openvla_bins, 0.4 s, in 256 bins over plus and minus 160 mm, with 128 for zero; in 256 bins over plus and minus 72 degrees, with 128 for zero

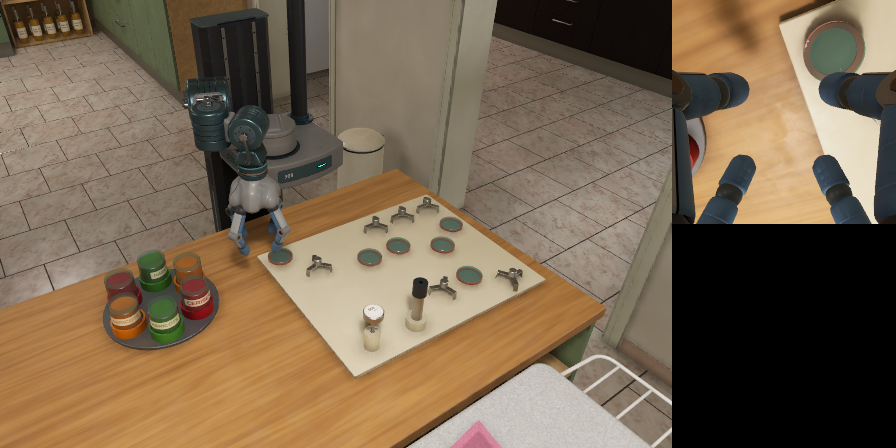R -169 31 1225, 0 83 56, 84 31 -45, 72, tips 0 -45 157, 45 0 157, 0 46 157, -45 0 157. Base. Camera 847, 0 -81 -58

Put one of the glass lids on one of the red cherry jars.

154 130 164 129 117 121 115 128 128 128 128 128 128 128 128 128 128 128 128 128 128 128
